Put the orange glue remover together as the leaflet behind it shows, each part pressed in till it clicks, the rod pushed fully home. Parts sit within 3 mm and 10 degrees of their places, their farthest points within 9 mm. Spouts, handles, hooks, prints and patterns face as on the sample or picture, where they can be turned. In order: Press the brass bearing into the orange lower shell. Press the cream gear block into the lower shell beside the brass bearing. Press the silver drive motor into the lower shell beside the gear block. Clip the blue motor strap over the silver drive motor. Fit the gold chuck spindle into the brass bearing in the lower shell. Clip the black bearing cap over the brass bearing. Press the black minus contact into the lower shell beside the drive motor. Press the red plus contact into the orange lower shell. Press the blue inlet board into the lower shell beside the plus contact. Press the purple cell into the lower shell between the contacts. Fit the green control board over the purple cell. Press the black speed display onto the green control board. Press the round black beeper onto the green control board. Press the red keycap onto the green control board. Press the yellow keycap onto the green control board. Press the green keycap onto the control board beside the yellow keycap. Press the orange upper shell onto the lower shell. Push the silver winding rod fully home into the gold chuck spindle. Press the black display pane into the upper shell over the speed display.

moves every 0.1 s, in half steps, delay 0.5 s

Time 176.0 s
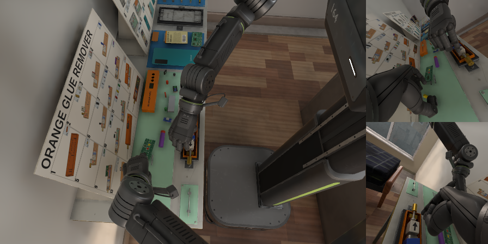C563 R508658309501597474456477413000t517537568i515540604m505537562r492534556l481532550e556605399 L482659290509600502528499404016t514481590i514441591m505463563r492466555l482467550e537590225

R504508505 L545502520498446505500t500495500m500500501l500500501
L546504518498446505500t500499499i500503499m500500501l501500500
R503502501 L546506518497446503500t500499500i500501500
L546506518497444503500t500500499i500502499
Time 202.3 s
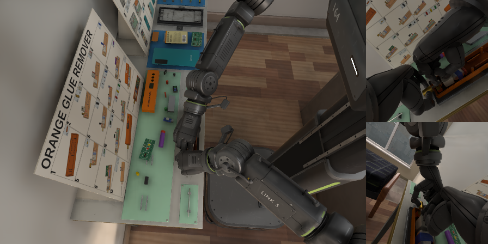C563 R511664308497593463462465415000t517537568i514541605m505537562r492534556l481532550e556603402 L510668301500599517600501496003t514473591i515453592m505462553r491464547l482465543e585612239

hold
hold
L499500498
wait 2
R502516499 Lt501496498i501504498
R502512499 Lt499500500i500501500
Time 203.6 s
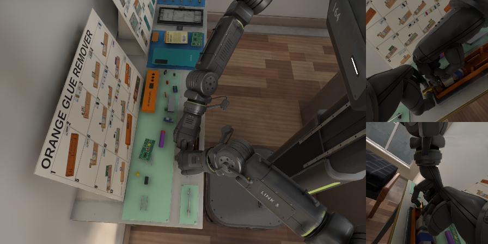C563 R511664308497593463462464415000t517537568i514540605m505537562r492534556l481532550e554603402 L510668301500599517600501496004t514474591i515453592m505462553r491464547l482465543e585612239

R500470532 Lt500501500i500497500m500501502r500500501l500500501
R500480523 Lt501497500i500498499m500501505l500501503
R500490513 Lr500502505
Lt500497500m500500505r500501503l501501504
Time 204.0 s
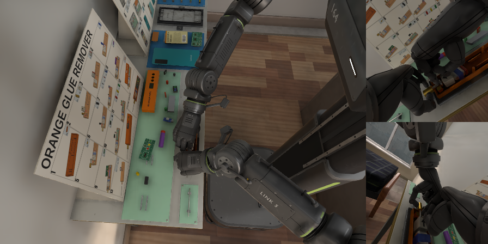C563 R510662308497593464462466414000t517537568i514540605m505537562r492534556l481532550e555603403 L509668301500599517600500497008t515477591i515449592m505462553r491464547l482465543e585612239

Lm500500505r500502504l500500503
Lr500501503
hold
Lr500500502l500500501
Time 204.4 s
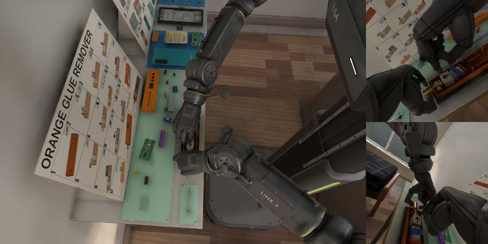C563 R510658313497593464462465414000t517537568i514540605m505537562r492534556l481532550e556600408 L510668301500599517600500496009t515477591i515446592m505463557r492465549l482466545e585612239

Lt500499499
hold
Lt500502499i500497500l501501501
L502498499t500503500r500500501
L502496499
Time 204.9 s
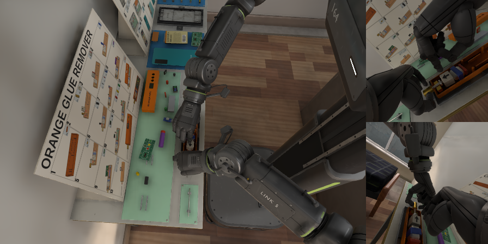C563 R510657313497593464462465414000t517537568i514540605m505537562r492534556l481532550e556600408 L510668301500599517600500496008t514476591i515446591m505463562r492467554l481466548e585612239

L503488501
L503478501
L503468501m500500501
L502462499
L502466499
L502476499
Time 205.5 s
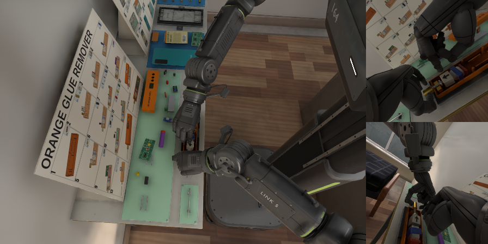C563 R510657313497593464462466414000t517537568i514540605m505537562r492534556l481532550e556600408 L510668301500599517600500496012t514478590i515443592m505463562r492467555l482467550e585612239

L502486499
hold
hold
hold
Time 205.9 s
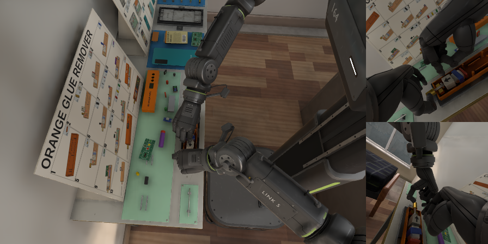C563 R510657313497593464462465414000t517537568i514540605m505537562r492534556l481532550e556600408 L510664301500599517600500497012t514478590i515443592m505463562r492467555l482467550e585611238

hold
Lt500501501i499499502
Lt500505507i498492508
Lt500517513i498481513
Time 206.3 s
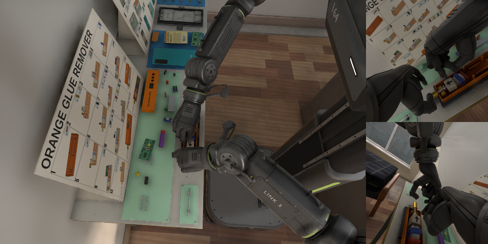C563 R510657313497593464462465414000t517537568i514540605m505537562r492534556l481532550e556600408 L510661301500599517600500496012t514478590i515443592m505463563r492467555l482467550e585611238

Lt501525512i499475510
Lt498526506i500479504
Li501487499
Lt498508499
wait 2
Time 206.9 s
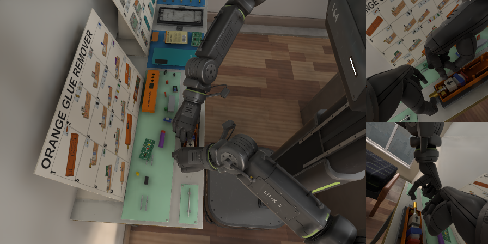C563 R510657313497593464462465414000t517537568i514540605m505537562r492534556l481532550e556600408 L510661301500599517600500496037t515493603i512424605m505463563r492467555l482467550e585611238

hold
hold
hold
R503498503 Lt500491501i499505500
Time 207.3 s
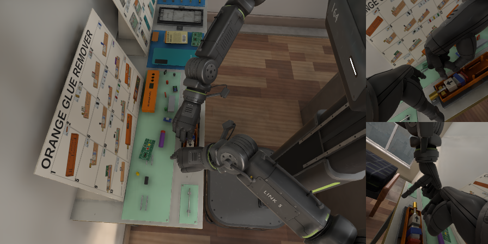C563 R510657313497593464462465414000t517537568i514540605m505537562r492534556l481532550e556600408 L510661301500599517600500496059t513510603i513415605m505463563r492467555l482467550e585611238

R503496508502502499500 L499500498500502500500t500485501i499511500
R502492525504510499500 L494500496500510500500t500485501i500510500
R501486546505520496500 L487498492500518500500t500488500i500506499
R500478572506530494500 L477498489502530499500t500488500i500507499
R499474594508540493500 L469496485502540499500t500487500i500510500
R498470609509546490500 L464498481504546499500t500489500i500511500
R497468618509550490500 L460496478504550499500t500491500i500512500
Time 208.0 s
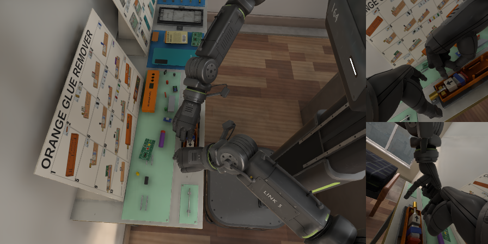C563 R510657314497593464461466414000t517537568i514540605m505537562r492534556l481532550e556600409 L510661301500599517600500496043t513499605i512424607m505463563r492467555l482467550e585611238

R495468620509550488500 L459496478504550499500t500500499i500504500
R496468622508552487500 L458494477504550499500t500496499i501507499m500500499r500499499
R496468622508552487500 L458496477504550499500t500499500i500503500m500500499r500499500
R496466622508552487500 L458496477504552499500t500497500i500504500m499500500
